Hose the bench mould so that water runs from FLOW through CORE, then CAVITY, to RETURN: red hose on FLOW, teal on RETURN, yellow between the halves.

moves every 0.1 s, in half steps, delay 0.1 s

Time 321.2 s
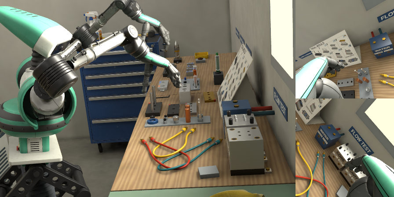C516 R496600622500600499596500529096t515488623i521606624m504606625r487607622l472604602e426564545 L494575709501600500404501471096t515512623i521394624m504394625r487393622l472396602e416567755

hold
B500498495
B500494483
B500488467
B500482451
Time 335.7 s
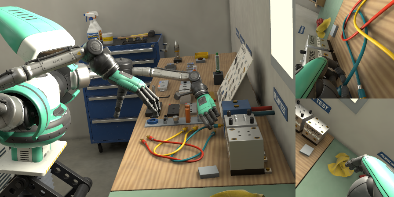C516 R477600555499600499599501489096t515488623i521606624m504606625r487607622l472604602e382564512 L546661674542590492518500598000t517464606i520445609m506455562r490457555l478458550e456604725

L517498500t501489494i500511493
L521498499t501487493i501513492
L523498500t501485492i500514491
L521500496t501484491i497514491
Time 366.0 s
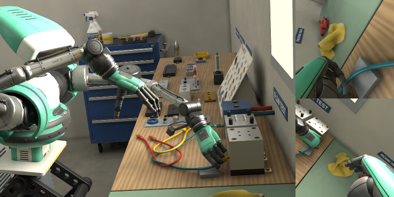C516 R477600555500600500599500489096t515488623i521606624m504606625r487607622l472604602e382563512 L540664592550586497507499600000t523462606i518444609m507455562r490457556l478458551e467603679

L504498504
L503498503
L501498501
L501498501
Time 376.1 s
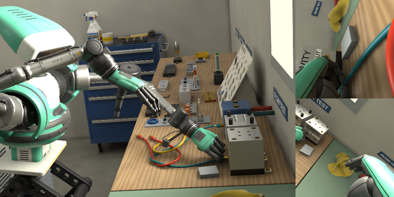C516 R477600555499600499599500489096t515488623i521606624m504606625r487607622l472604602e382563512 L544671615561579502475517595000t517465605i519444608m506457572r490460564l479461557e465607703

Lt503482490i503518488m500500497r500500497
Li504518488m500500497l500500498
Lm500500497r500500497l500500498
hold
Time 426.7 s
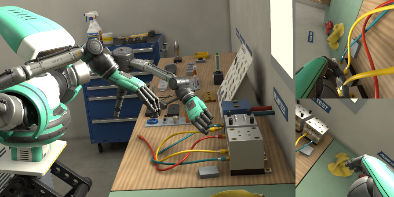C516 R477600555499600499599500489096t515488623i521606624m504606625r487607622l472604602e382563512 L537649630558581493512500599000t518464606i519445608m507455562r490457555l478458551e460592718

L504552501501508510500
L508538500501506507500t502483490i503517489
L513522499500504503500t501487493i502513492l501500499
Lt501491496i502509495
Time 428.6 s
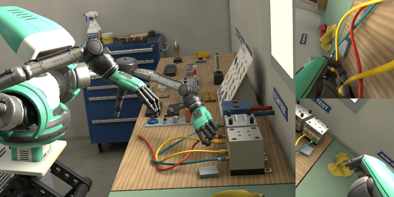C516 R477600555499600499599501489096t515488623i521606624m504606625r487607622l472604602e382563512 L540659631551585490518501598000t519464606i522445609m507455562r489457555l478458551e462601714

hold
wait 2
L503500500e501494496
L506500500
L509500497
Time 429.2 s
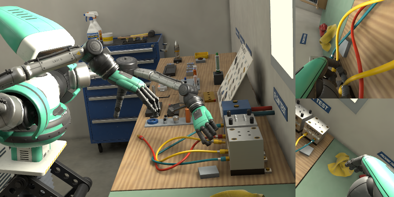C516 R477600555499600499599500489096t515488623i521606624m504606625r487607622l472604602e382563512 L540659631552585490518500598000t519464606i522445609m507455562r489457555l478458551e462601713

L507502496
L507502496
L507504496
L509506497
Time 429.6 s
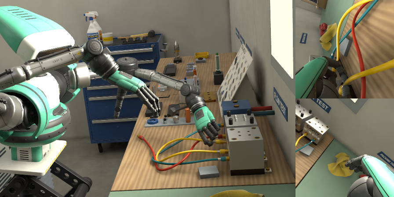C516 R477600555499600499599501489096t515488623i521606624m504606625r487607622l472604602e382563512 L542659630551585490518501598000t519464606i522445609m507455562r489457555l478458551e463601712

L510506496t500490495i499510494
L513506496t500488494i499512493
L517504497t500486493i498513492
L520502500t500485491i497513491
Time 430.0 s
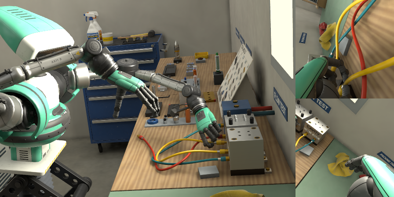C516 R477600555500600499599500489096t515488623i521606624m504606625r487607622l472604602e381563512 L543660629552585490518500598000t519464606i522445608m507455562r489457555l478458551e463602710

L523500503t501483490i502516489
L531498506t502481489i504518488
L537500506
L535500505
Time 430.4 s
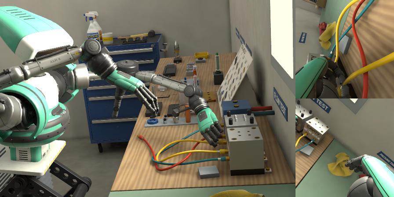C516 R476599555500600499599500489096t515488623i521606624m504606625r487607622l472604602e381563512 L545661629551586490519500598000t518463605i519445607m507455562r489457555l478458551e464604708

L532496505t502482490
hold
L523494503
L514494503
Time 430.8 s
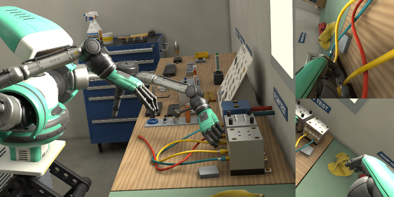C516 R476599555500600499599500489096t515488623i521606624m504606625r487607622l472604602e381563512 L545661629551585490519500598000t518464604i519445607m507455562r489457555l478458551e464605706

L504494499
L497494497
L497494497
hold
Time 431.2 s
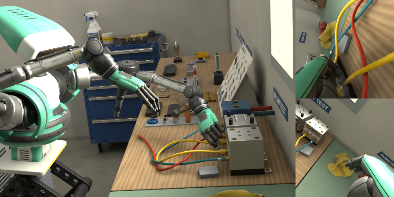C516 R477600555499600499599500489096t515488623i521606624m504606625r487607622l472604602e382563512 L544661629552585490518500598000t518464606i519446608m507455562r489457555l478458551e464604708

hold
L499496496
L496496496
Lt502481489
hold
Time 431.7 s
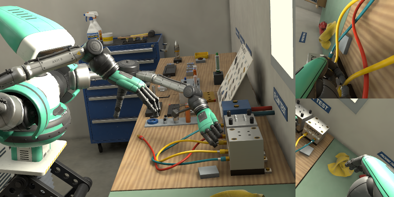C516 R477600555499600499599501489096t515488623i521606624m504606625r487607622l472604602e382563512 L544661629552585490518500598000t518464606i519446608m507455562r489457555l478458551e463604709

hold
L501496499
L507498502
L511498503
L518498505e504498487
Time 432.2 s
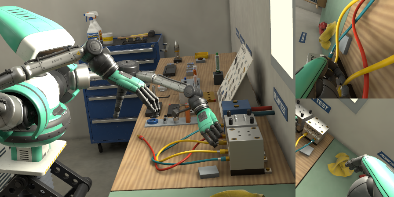C516 R477600555500600499599500489096t515488623i521606624m504606625r487607622l472604602e382563512 L544661629551585490518501598000t518464606i519446608m507455562r489457555l478458551e463604708

L524498505
L530498505
L535498508
L538496508i504517489
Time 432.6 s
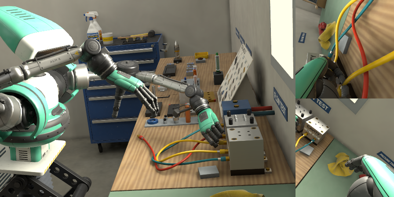C516 R476599555500600499599500489096t515488623i521606624m504606625r487607622l472604602e381563512 L545661629551586490519500598000t518464605i519445607m507455562r489457555l478458551e464604707

L538496508
hold
L523496506
L511494503
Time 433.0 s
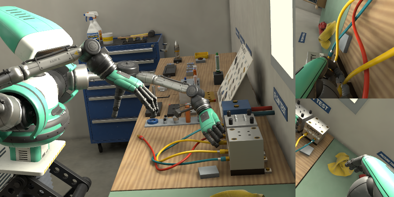C516 R476599555500600499599500489096t515488623i521606624m504606625r487607622l472604602e381563512 L546661629551585490519500598000t520463604i519445607m507455562r489457555l478458551e464605705

L506494500
L501496499
L501496499
hold
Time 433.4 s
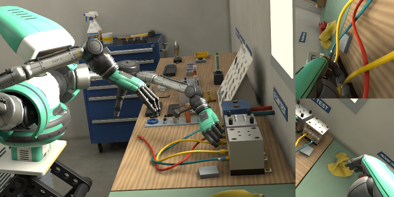C516 R477600555499600499599500489096t515488623i521606624m504606625r487607622l472604602e382563512 L545661629552585490518500598000t520463605i519445608m507455562r489457555l478458551e464604708

hold
L500496497
L496496496
hold
hold
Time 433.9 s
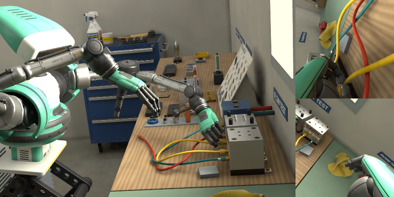C516 R477600555499600499599501489096t515488623i521606624m504606625r487607622l472604602e382563512 L545661629552585490518500598000t520464606i519445608m507455562r489457555l478458551e464604708

hold
L499498499
L501498501
L506498503
L511498503t499485492i503515490
L518498505t500485492
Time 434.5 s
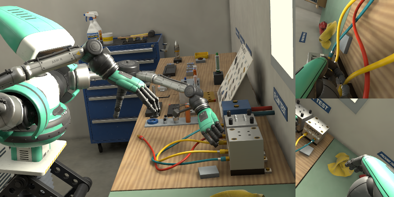C516 R477600555499600499599500489096t515488623i521606624m504606625r487607622l472604602e381563512 L545661629551585490518501598000t520463606i519445608m507455562r489457555l478458551e464604708

L524500505t500483491i504517489
L528500506t500482490i504519488
L532500508
L538498508i504518488
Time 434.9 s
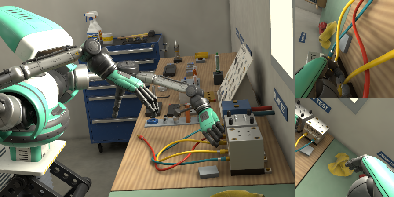C516 R476599555500600499599500489096t515488623i521606624m504606625r487607622l472604602e381563512 L546661629551586490519501598000t520463605i519445608m507455562r489457555l478458551e464605706

L542498509
hold
hold
L528496506
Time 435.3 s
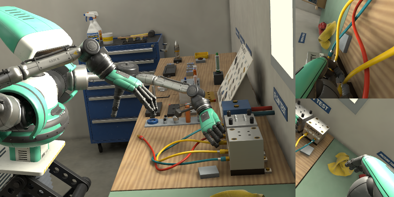C516 R475599555500600499599500489096t515488623i521606624m504606625r487607622l472604602e381563512 L546661629551586489520500598000t521463603i519444606m507455562r489457555l478458551e464606704

L515494504e503486506
L506494500e500482508
L500494497
L500494497
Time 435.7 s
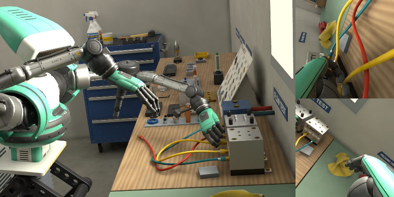C516 R477600555500600499599500489096t515488623i521606624m504606625r487607622l472604602e382564512 L546661629552585490519500598000t521463604i519444607m507455562r489457555l478458551e464604707

hold
hold
hold
L500496497
L496496496
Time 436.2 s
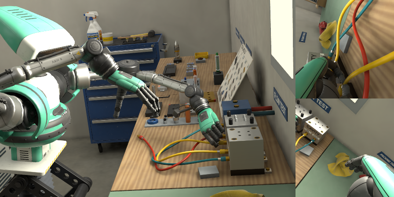C516 R477600555499600499599500489096t515488623i521606624m504606625r487607622l472604602e382563512 L545661629551585490518500598000t520463605i519444608m507455562r489457555l478458551e464603708

hold
hold
hold
L499498499
L501498499r500500501
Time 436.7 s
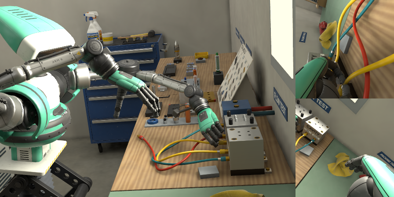C516 R477600555499600499599501489096t515488623i521606624m504606625r487607622l472604602e382563512 L545660629551585490518501598000t520463606i519445608m507455562r489457555l478458551e464603708

Lt499487493i503513491m500501503r500501502l501501502
Lt498498499i501501497m499501506r500501503
Lt497506502i499493499m499501510r501504507l501503507
Lt497506501i499492499m499500509r500502508l500502504
Lt498506501i499492500r500501506
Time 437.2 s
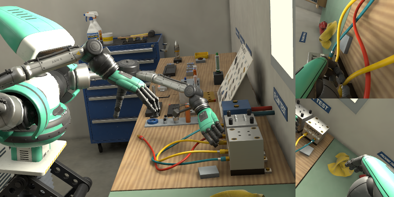C516 R477600555499600499599500489096t515488623i521606624m504606625r487607622l472604602e382563512 L545660629551585490518501598002t519466606i518441607m506457570r490460561l478460555e464603708

L500500500t499503500i499497501m500500502r500499503l500500502
Lt500501500m500500501r500500502
Li500501500
Lt500499500l501500502
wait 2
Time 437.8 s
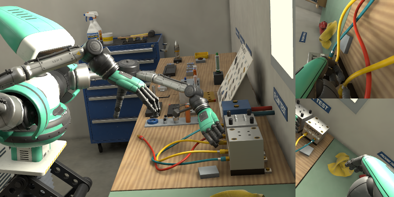C516 R477600555499600499599501489096t515488623i521606624m504606625r487607622l472604602e382563512 L545660629551585490518501598008t517470607i518436608m506457574r490460566l478461559e464603708

L494474503
L486448505500498500500
L466432516500484500500
L447436526501470499500e471410559
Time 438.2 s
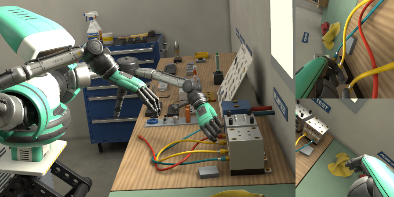C516 R477600555499600499599501489096t515488623i521606624m504606625r487607622l472604602e382563512 L543654629552585491517500599008t517469607i518436608m506457574r490460566l479461560e463600710

L443452533501460499500e465390548
L446474536500456500500
L449488536500454500500e467422521
L447494537501452501500e471466531
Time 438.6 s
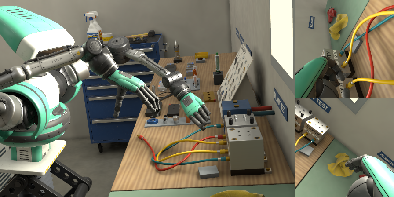C516 R477600555499600499599500489096t515488623i521606624m504606625r487607622l472604602e381563512 L532645637553584506489500599008t517469607i518436608m506457574r490460566l479461560e457580719

L448494539500450500500e475494535
L446492544501446499500
L437496550501440499500
L433492554503436497500
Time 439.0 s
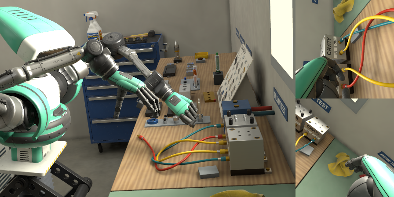C516 R477600555499600500599501489096t515488623i521606624m504606625r487607622l472604602e382564512 L520645646548584525454500589008t517469607i518436608m506457574r490460566l479461560e451576726

L428494555503434497500
L430498557503434497500
L431502555503434500500e503488489
L434508556504434501500e510488479
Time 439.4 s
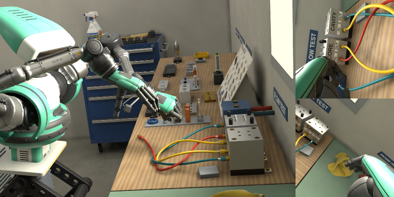C516 R477600555499600499599500489096t515488623i521606624m504606625r487607622l472604602e382564512 L507644657536583542423501564008t517469607i518436608m506457574r490460566l479461560e448577730

L436512554506434500500e516492473
L437522553504434501500e519502476
L440528550504432501500e523506472
L443532550504432501500e523508469
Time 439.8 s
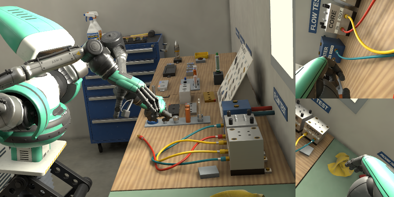C516 R477600555499600499599500489096t515488623i521606624m504606625r487607622l472604602e382563512 L491647670510583555402501517008t517469607i518436608m506456574r490460566l479461560e450575727

L444538549506434503500e523516472
L450538546506438503500e519520485
L454536542503444503500
L461530535503454503500
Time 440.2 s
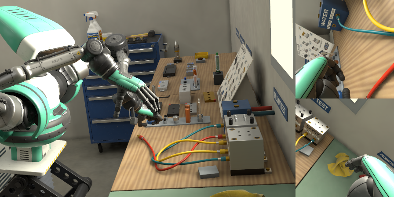C516 R477600555499600499599500489096t515488623i521606624m504606625r487607622l472604602e381563512 L479655680485582556404501473008t517469607i518436608m506457574r490460566l479461560e454578723

L471522525503466503500
L483512514501480501500
L494504506501490501500
L499500501
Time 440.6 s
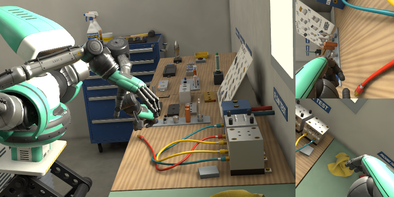C516 R477600555499600499599501489096t515488623i521606624m504606625r487607622l472604602e382563512 L474659684473581551412500453008t517469607i518436608m506456574r490460566l479461560e455582724

hold
hold
L497518503501500499500
L496536504
